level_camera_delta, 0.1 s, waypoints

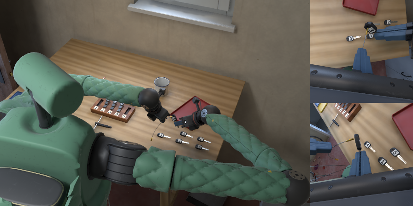R 117 1236 1217, -63 66 40, 73 34 60, 1. L 43 1197 1202, 29 91 31, 73 0 -68, 0. Camera 1378, 0 67 74, 100 -1 0

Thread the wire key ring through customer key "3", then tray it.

R500500500500501500499 L500500500500500500500
